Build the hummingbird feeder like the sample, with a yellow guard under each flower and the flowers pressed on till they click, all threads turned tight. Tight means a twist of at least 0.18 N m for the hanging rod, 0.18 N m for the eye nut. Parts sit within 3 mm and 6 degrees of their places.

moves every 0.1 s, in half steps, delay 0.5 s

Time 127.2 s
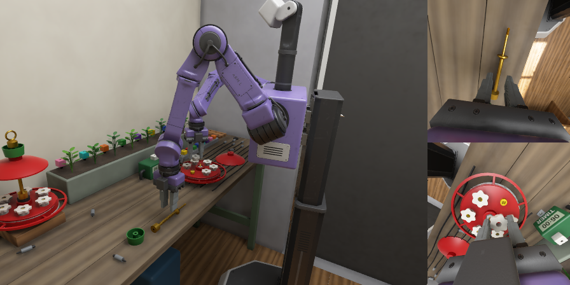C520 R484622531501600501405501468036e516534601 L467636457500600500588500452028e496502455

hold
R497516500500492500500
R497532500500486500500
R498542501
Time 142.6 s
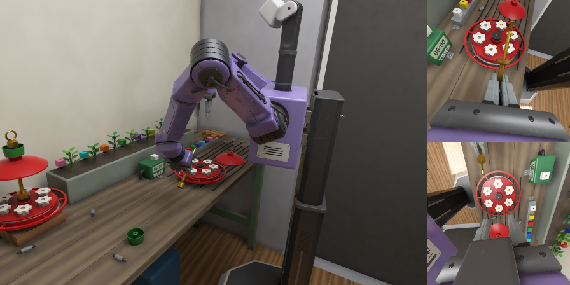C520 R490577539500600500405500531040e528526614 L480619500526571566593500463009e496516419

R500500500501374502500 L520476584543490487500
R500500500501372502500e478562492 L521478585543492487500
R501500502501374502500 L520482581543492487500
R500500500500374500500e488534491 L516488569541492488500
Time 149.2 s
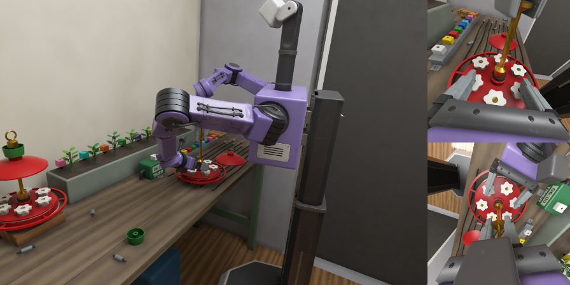C520 R490603539500600499400500503025e524536615 L487630534547545576585499448094e473545435

R502498503500634497500e521444466
R502498503499634498500
R502498503500634500500e525444457
R502498503502634499500
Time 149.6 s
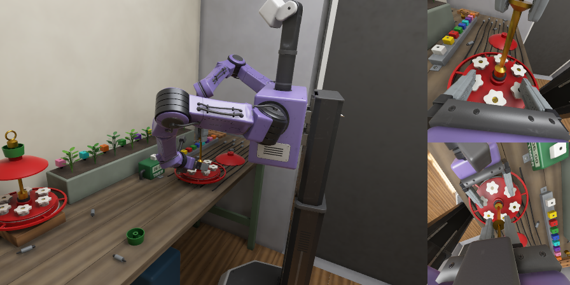C520 R490603539499600499434500575025e526526612 L487630534547545576585499448094e473545435

R502498503502634499500e528446448
R502498503502634499500
R502498503502634499500e530450438
R502498503502634499500
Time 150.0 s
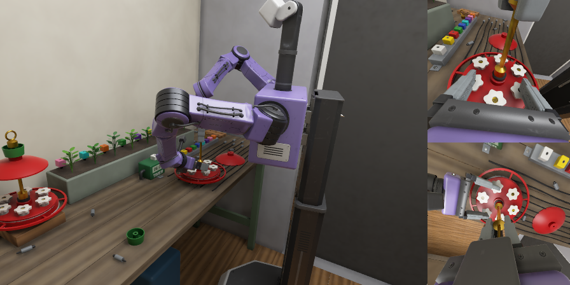C520 R490603539499600499509501600025e530516606 L487630534547545576585499448094e473545435

R502498503502634499500
R502496503502610499500
R501494502502566499500e526474449
hold
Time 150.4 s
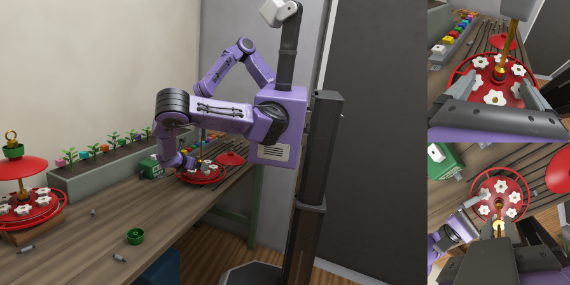C520 R490603539499600499579501561025e534507597 L487630534547545576585499448094e473545435

hold
hold
R501496502
R501500502502498499515
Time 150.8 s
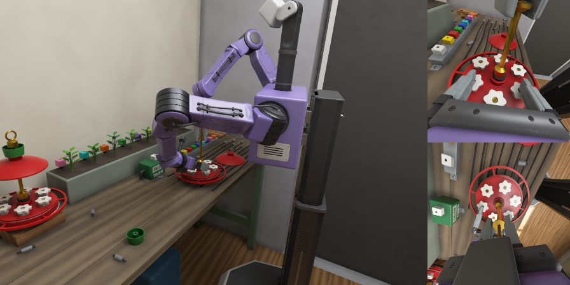C520 R490603539499600500599501487025e540498585 L487630534547545576585499448094e473545435

hold
hold
R500502500
R500502500500492500500
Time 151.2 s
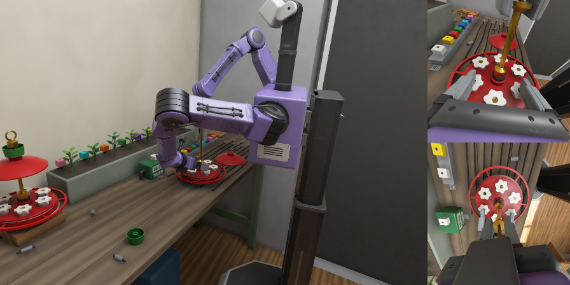C520 R490603539499600500597500475025e541497582 L487630534547545576585499448094e473545435

R500502500500456500500
R500502500500414500500
R498500501500382500500e471532563
R498500501500372500500
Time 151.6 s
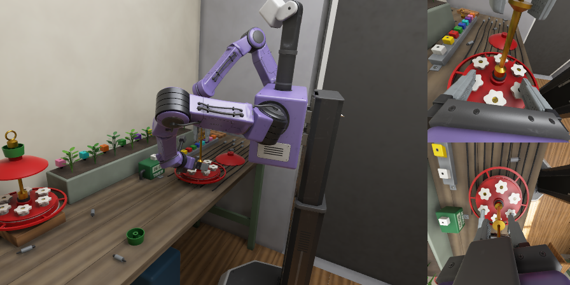C520 R490603539500600500597500476040e541497581 L487630534547545576585499448094e473545435

R498500501500370500500e468546569
R498500501502370499500
R498500501502368499500e469554560
R497500500500370500500
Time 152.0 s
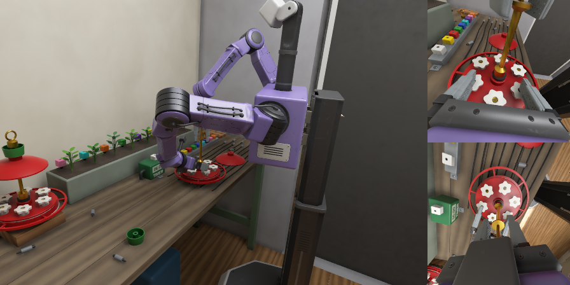C520 R490603539499600500600500507040e540498584 L487630534547545576585499448094e473545435

R497502500500370500500e472558552
R498502501500370500500
R498502501500370500500e477560541
R498500501500370500500
